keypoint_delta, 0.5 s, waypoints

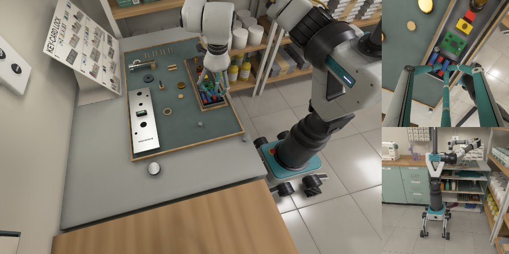R 53 563 506, -1 100 2, 97 0 23, 11, tips 0 -16 199, 8 7 198, -6 7 198. Base. Camera 1466, -6 84 53, 100 7 0

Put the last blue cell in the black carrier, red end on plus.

R500499499496500500504500502t500499500i501500500m499500500 B500500500
